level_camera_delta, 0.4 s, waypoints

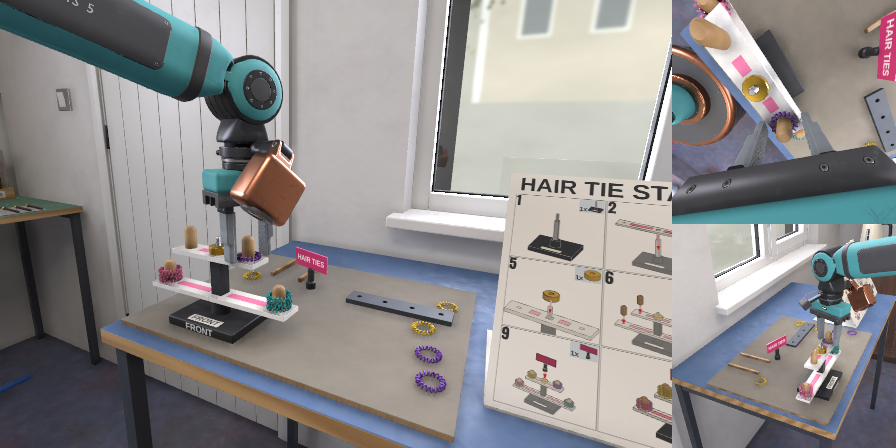R -127 162 497, 0 100 0, 70 0 71, 47. Camera 1059, 1 23 97, 100 -3 0

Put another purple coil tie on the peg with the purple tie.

R501488500500500500498
